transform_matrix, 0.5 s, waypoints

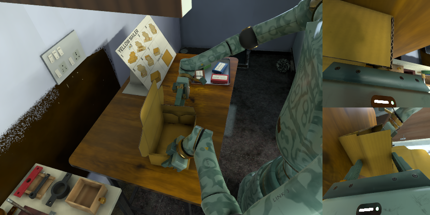R 515 -71 96, -4 94 -34, -6 34 94, 86. L 508 152 26, 62 7 -78, -11 99 1, 9. Base. Camera 295 527 730, 32 -64 -70, -93 -33 -13
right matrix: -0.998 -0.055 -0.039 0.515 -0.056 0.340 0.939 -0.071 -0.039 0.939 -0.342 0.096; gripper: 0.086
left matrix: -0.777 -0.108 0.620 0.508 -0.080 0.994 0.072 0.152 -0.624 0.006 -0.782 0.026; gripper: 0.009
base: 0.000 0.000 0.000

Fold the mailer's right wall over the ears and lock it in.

right matrix: -0.998 -0.050 -0.043 0.515 -0.057 0.348 0.936 -0.068 -0.032 0.936 -0.350 0.092; gripper: 0.048
left matrix: -0.757 -0.116 0.643 0.509 -0.083 0.993 0.081 0.151 -0.648 0.008 -0.762 0.015; gripper: 0.000
